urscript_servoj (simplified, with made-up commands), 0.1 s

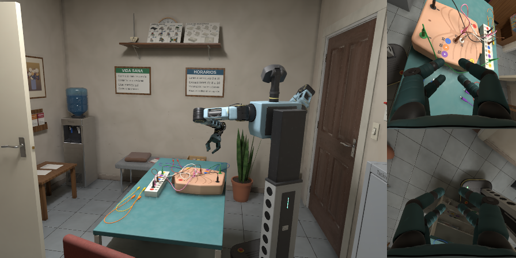R joints -37 132 9 124 -81 48 50, 372 -320 192, -2 -10 -99, -100 0 2, 24, tips 18 -20 131, 19 20 131, -19 20 131, -19 -20 131. L joints 82 57 -109 117 -95 114 139, 289 331 196, -47 54 -70, 36 84 41, 24, tips 19 20 131, 19 -20 131, -19 -20 131, -19 20 131. Torso joints 827. Base. Camera -1297 1099 693, 91 -36 -19, -36 -93 2
right: servoj([-0.6531, 2.3123, 0.1519, 2.1693, -1.4217, 0.8444, 0.8697])
right: rq_move(201)
right: set_thumb([0.018, -0.020, 0.131])
right: set_index([0.019, 0.020, 0.131])
right: set_middle([-0.019, 0.020, 0.131])
right: set_ring([-0.019, -0.020, 0.131])
left: servoj([1.4356, 0.9929, -1.8957, 2.0378, -1.6551, 1.9943, 2.4312])
left: rq_move(201)
left: set_thumb([0.019, 0.020, 0.131])
left: set_index([0.019, -0.020, 0.131])
left: set_middle([-0.019, -0.020, 0.131])
left: set_ring([-0.019, 0.020, 0.131])
set_torso([0.827])
set_base([0.000, 0.000, 0.0000])

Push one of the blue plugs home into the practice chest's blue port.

right: servoj([-0.6466, 2.3103, 0.1496, 2.1728, -1.4198, 0.8468, 0.8682])
right: rq_move(202)
left: servoj([1.4105, 0.6500, -2.0596, 1.7137, -1.4972, 1.8909, 2.1485])
left: rq_move(200)
set_torso([0.826])
set_base([0.000, 0.000, 0.0002])
